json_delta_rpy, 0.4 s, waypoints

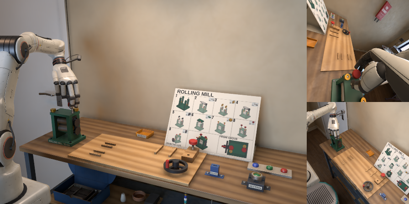R 570 111 212, 0 0 -100, -55 -84 0, 47, tips 22 33 177, 33 101 178, 9 100 178, -14 57 94, -31 56 84. Base. Camera -478 -842 609, 87 42 -28, 43 -90 0

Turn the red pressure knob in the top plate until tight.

{"arm": {"position": {"x": -0.5, "y": -1.2, "z": 0.0}, "thumb": {"thumb_x": -0.2, "thumb_y": 0.0, "thumb_z": 0.0}, "index": {"index_x": 0.0, "index_y": -0.1, "index_z": 0.0}, "middle": {"middle_x": 0.0, "middle_y": 0.1, "middle_z": 0.0}, "ring": {"ring_x": 0.0, "ring_y": -0.1, "ring_z": -0.1}, "little": {"little_x": 1.0, "little_y": -1.0, "little_z": 0.8}}, "base": {"forward": 0.1, "left": -0.1, "turn_left": 0.0}}
